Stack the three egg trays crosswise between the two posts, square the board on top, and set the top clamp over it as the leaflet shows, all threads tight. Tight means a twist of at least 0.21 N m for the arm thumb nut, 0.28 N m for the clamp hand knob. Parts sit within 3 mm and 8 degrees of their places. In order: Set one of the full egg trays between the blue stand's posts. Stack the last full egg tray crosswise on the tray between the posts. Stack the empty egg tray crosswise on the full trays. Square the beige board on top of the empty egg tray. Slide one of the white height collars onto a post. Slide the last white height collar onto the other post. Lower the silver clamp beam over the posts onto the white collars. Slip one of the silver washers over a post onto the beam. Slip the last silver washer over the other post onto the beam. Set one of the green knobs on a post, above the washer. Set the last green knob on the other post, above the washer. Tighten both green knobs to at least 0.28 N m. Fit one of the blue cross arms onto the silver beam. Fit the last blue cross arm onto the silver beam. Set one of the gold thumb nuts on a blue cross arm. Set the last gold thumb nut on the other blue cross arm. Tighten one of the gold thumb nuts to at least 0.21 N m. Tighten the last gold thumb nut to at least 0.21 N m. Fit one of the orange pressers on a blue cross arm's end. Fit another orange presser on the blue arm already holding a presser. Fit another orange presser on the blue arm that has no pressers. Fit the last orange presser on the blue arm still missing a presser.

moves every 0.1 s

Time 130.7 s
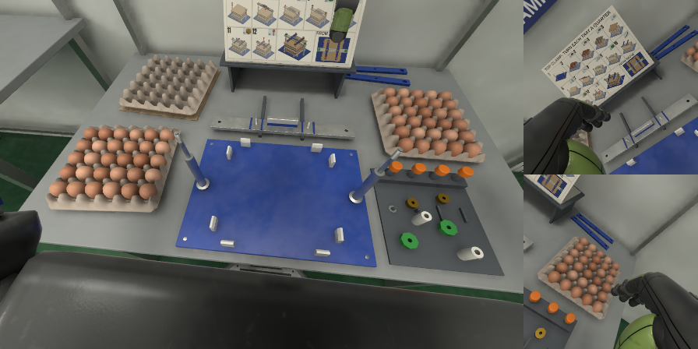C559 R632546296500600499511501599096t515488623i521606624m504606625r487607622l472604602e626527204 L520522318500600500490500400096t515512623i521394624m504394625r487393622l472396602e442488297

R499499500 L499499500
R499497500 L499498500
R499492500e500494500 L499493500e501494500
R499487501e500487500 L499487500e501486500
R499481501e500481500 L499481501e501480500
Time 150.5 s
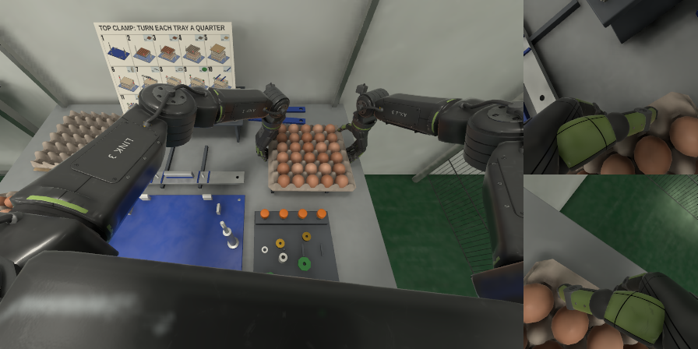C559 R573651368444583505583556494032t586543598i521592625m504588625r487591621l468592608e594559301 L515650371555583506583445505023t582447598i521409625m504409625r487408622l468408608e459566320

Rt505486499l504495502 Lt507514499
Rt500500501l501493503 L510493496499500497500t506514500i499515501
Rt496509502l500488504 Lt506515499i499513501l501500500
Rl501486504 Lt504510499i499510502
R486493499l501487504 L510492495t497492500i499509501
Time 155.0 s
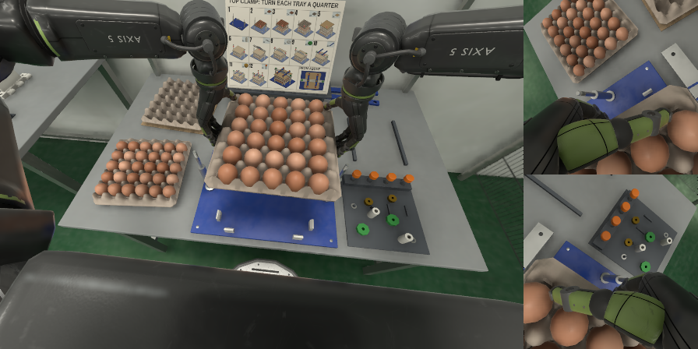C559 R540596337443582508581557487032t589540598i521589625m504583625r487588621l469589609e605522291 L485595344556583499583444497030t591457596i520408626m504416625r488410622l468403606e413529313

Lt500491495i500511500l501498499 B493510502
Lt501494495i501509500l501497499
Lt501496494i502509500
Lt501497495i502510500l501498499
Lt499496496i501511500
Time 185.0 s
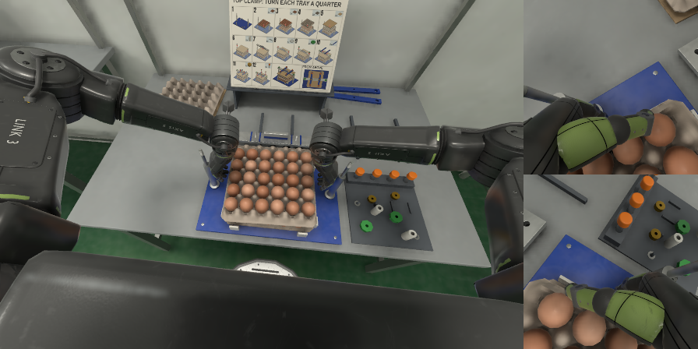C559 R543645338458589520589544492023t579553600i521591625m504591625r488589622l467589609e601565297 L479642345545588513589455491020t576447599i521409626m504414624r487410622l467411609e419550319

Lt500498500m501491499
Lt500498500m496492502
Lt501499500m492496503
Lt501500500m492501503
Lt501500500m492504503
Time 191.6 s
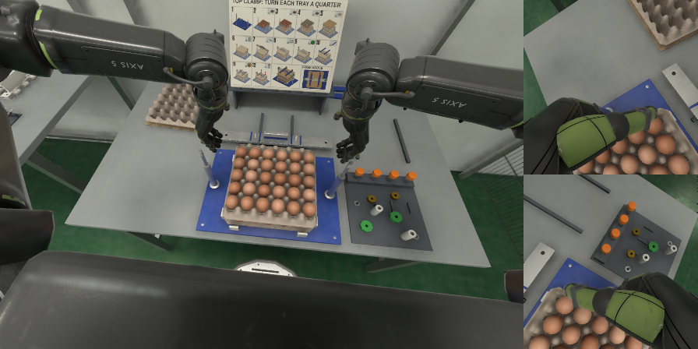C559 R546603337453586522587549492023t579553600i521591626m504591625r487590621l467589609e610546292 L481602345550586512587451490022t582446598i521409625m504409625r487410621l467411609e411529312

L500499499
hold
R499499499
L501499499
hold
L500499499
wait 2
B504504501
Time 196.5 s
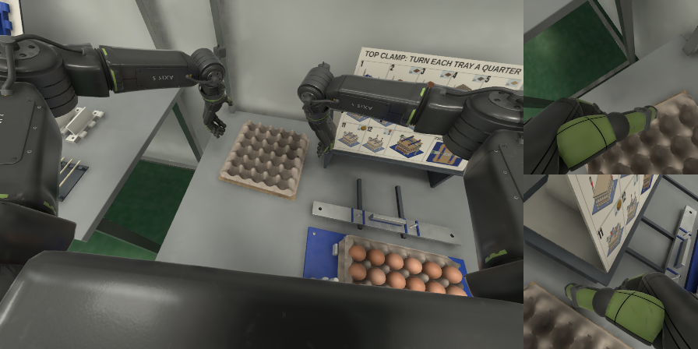C559 R541630361468592523590537477023t579553600i521591626m504591625r487590621l467589609e588557305 L476626377556582503581445479022t582446598i521409625m504409625r487410621l467411609e418546318

R493541531499507494500 L493538543501506497500
R495540520499506495500 L495539530501505498500
R497538510500504496500 L498538516501504498500
R500529503 L500529505
R501519499501501499500 L501518500
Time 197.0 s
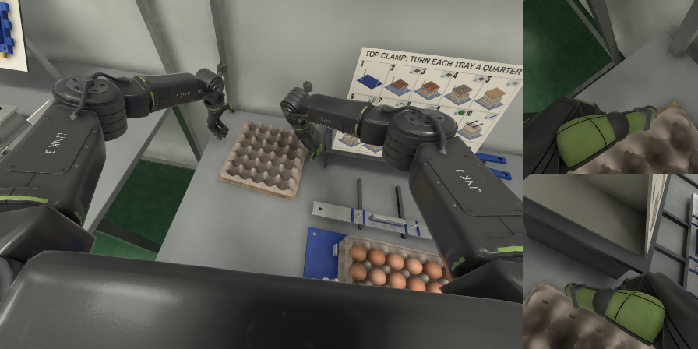C559 R540649369477594523590530469023t579553600i521591626m504591625r487590621l467589609e569569308 L474645389559580499577443473022t582446598i521409625m504409625r487410621l467411609e429562320

R501509498 L502508499
hold
hold
hold
R499505499 L503505498
R498511500 L506512497500500501500
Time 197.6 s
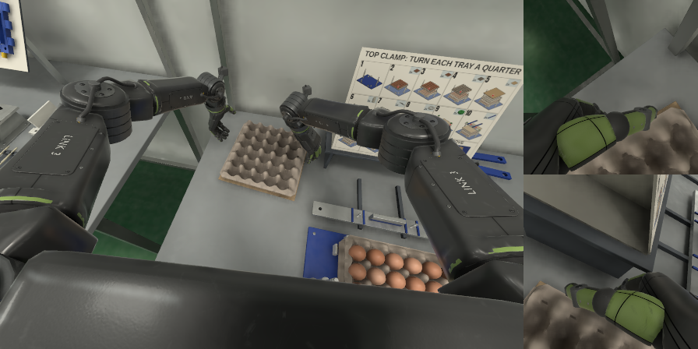C559 R539652369477594524590530469023t579553600i521591626m504591625r487590621l467589609e567571308 L475648389559581500577443473022t582447598i521409625m504409625r487410621l467411609e431564320

R498519499501500501500 L506519497
R499522499 L505523498
R499521499501499502500 L505522497
R499516499502499505500 L504517497500500500500
R499507498504499509500 L506509496
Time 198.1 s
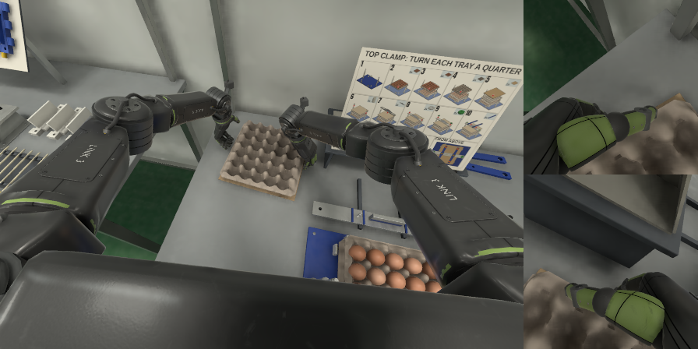C559 R538663369473593525589534471023t579553600i521591626m504591625r487590621l467589609e564577306 L477659388559581499578443473022t582447598i521409625m504409625r487410621l467411609e438572319

R499498498506498513500 L510502495
R498494499506497516500 L512498495
R498493499506498515500 L511496496
R498489499504499510500i501499499 L508491496i500501500
R497484499501499504500 L505485497499500500500i500504501r501500501l501502501
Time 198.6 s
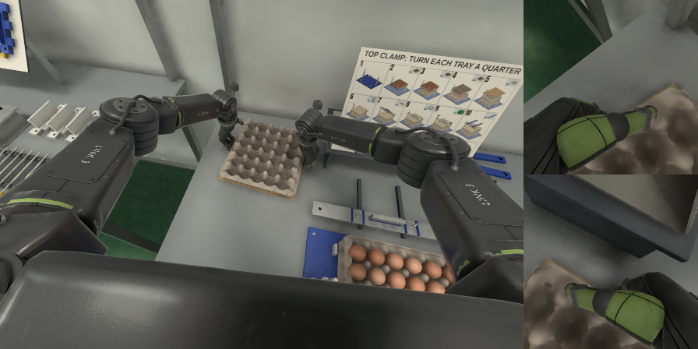C559 R537661370452582532580556478024t579553600i521592625m504591625r487591621l467591609e579577303 L481659387558581499578444473023t582446598i521407625m504409625r487410621l467409608e439572320

R497478501496499503500i501497499r501499501l499498500 L502480500496500500500i500505501r501501501
R498476502493500503500t504493500i501496500r501498501 L502477501492500501500i500506501r502502501
R499478503492500504500t507486499i500495500r501497501l498499500 L504477502491500502500i500506500r500501500l500505501
R499482502492500504500t507486499i499496501r500499500l497504498 L505481501492500501500l499506502
R498489500t507486499i498499502r499501499l496506498 L505488499495500500500i500503499l499508502
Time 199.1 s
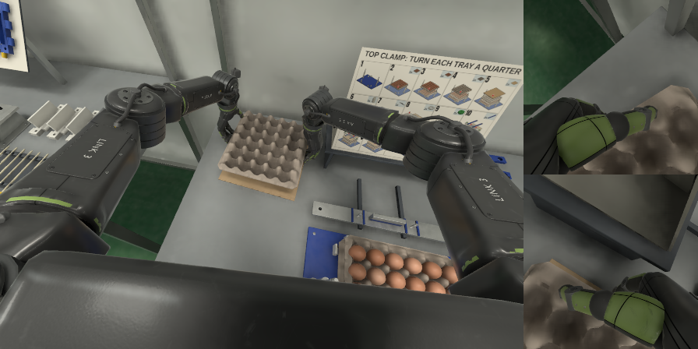C559 R537650371448582523577557472031t585543599i522588625m504591625r488589622l467590609e580572305 L481649388556582489580443479021t582447598i521412626m504409625r488411622l468409608e446568321

R497494499498500501500t505488499i498498502r499502499l497506498 Li500499499l499509503
Rt503492500i498500501l498506497 Li500495499l500510503
R496498499t497507501i499500500r499500499l501501499 L501498497i500495500l501509502
Rt493516501i500499499r499499499l503498501 Li500498501l502507502
Rt493517501i502498499r500497500l504496501 Ll502499500
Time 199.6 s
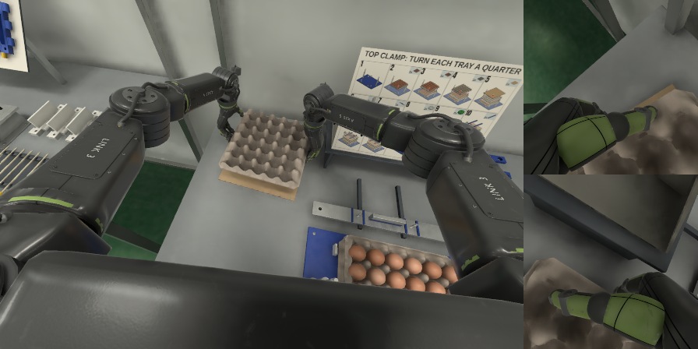C559 R537649371447582522577557471036t586540599i520593626m504591625r487592621l466595607e579571305 L481648388555582488580443480022t582447598i521409625m504409625r488411622l468416610e447568321

Rt494512500i503498499r501495501l503494502 Ll501493498
Rt498503501i503495499r501495502l502489503
R498496499t504492500i501495500r501499501l499489503 L501496497l499494498
R498491499500500500500t506486499i500495501r500502500l497492503 L501490497500498500500i500501500r500500499l497495498
R498483498500499500500t506486499i498499501l495493502 L501483494500498499500i500504500l495497498
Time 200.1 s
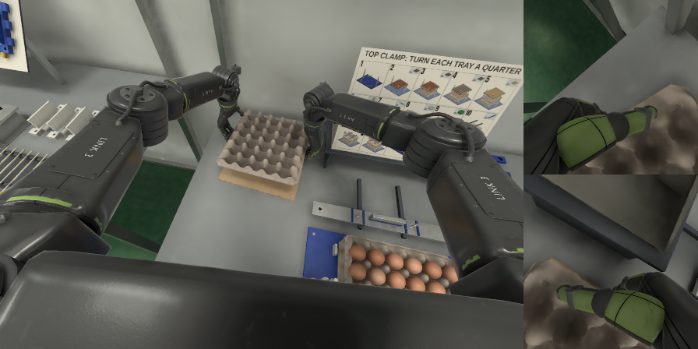C559 R537648371447582522577557471031t586543600i523587625m504591625r488588622l468588609e580571305 L482646388556582488580443481023t582446598i521407625m504409625r488410622l468405607e446567321

R499477493500498500500t500499501i498502501l496493502 L500477488500498499500i499505500r499501499l494501500
R500471486500498500500t496510501i499503500l498494501 L500471479500497499500i499506499l495503501e470473502
R500466479500497499500t495514500i500503500l502496501 L501466470500496499500i499505500e465469499
R500464474500497499500t497510499l506499500 L502465464500496499500i500503500r500499501
R500464471500497500500t501500499l508497501 L502464461500496499500i501501501
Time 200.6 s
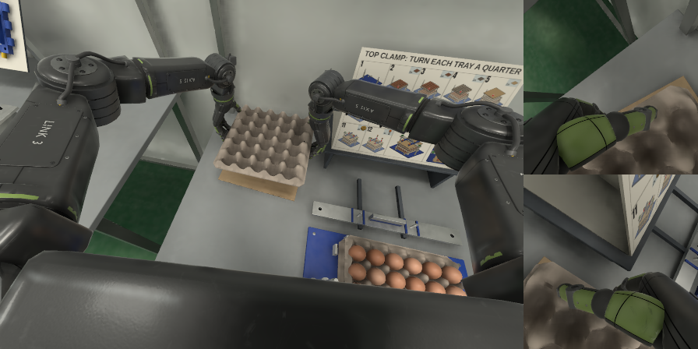C559 R537633363447583519579556476027t585548599i521591626m504591625r488590622l466588609e590562303 L482632377557582492580443485021t582446597i520412625m504409625r487410621l464407608e428552321

R501464469500496500500t505488499 L502463461500496499500t500500499i503499501
R501464468500496500500t505485500 L502464460500496499500t505508499i503498501
R501464468500496500500t502493501 L502465459499496499500t507514499i503497501
R501465469500496500500t496506502l497496501 L502465460499496499500t507514499i501497500
R501466469500497499500t495511501l492497501 L501466461500497499500t503506500i499499500l499501500
